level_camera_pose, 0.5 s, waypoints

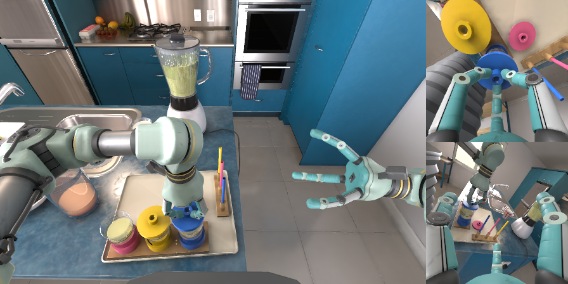R 209 352 284, -98 -1 21, 21 0 98, 142, tips 0 -82 146, 71 41 147, -71 41 146. L -65 476 257, 0 100 0, 1 0 100, 18, tips 0 16 145, 15 -9 146, -15 -8 145. Base. Head 0 43. Camera 644, 0 68 73, 100 0 0
R552588321402499521521500598142t500500500i500500500m500500500 L484619314500600500501500600018t500500500i500500500m500500500 B500500500 E500500

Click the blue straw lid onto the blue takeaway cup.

R552588321402500521521500598142t500501500 L484620314500600499501501600003t500478487i470518477m529513479
